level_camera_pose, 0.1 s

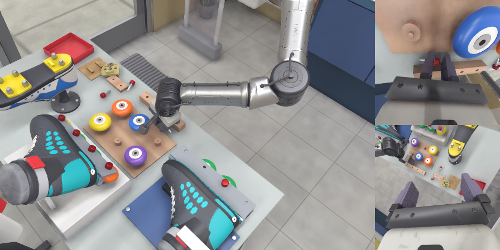R -255 473 943, -6 72 -69, -98 7 16, 94. L -37 842 653, -13 98 15, -64 -20 74, 20. Camera 865, 4 79 61, 100 -6 0
R436618486494572431402507516094 L491711413487598515436480574020

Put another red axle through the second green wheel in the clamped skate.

L491711413487598515436480574000
